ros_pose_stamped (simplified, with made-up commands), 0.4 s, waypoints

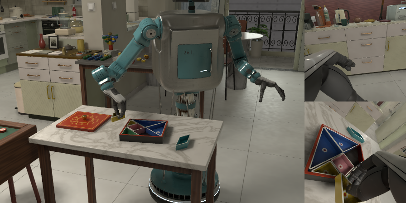R 318 -455 86, 0 0 -100, 81 58 0, 0, tips 15 37 124, 23 52 125, 7 50 126. L 350 359 107, 61 -10 -78, -31 -94 -13, 96, tips 15 12 123, 21 -106 124, 4 -106 125. Base. Camera 1835 -655 668, -92 22 -32, 24 97 -1
right_pose: {position: {x: 0.3182, y: -0.4547, z: 0.0857}, orientation: {x: 0.458, y: 0.889, z: 0.000, w: 0.001}}
right_gripper: {position: 0.0000}
right_thumb: {thumb_x: 0.0154, thumb_y: 0.0373, thumb_z: 0.1240}
right_index: {index_x: 0.0234, index_y: 0.0525, index_z: 0.1249}
right_middle: {middle_x: 0.0071, middle_y: 0.0503, middle_z: 0.1255}
left_pose: {position: {x: 0.3496, y: 0.3586, z: 0.1068}, orientation: {x: -0.929, y: 0.170, z: -0.328, w: 0.008}}
left_gripper: {position: 0.0960}
left_thumb: {thumb_x: 0.0152, thumb_y: 0.0120, thumb_z: 0.1231}
left_index: {index_x: 0.0212, index_y: -0.1056, index_z: 0.1242}
left_middle: {middle_x: 0.0041, middle_y: -0.1062, middle_z: 0.1253}
base: {forward: 0.0000, left: 0.0000, turn_left: 0.000}

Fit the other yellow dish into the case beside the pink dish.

right_pose: {position: {x: 0.3650, y: -0.4113, z: 0.0854}, orientation: {x: 0.648, y: 0.762, z: 0.000, w: 0.000}}
right_thumb: {thumb_x: 0.0161, thumb_y: 0.0459, thumb_z: 0.1211}
right_index: {index_x: 0.0226, index_y: 0.0483, index_z: 0.1240}
right_middle: {middle_x: 0.0063, middle_y: 0.0454, middle_z: 0.1232}
left_pose: {position: {x: 0.3498, y: 0.3585, z: 0.1067}, orientation: {x: -0.929, y: 0.170, z: -0.328, w: 0.008}}
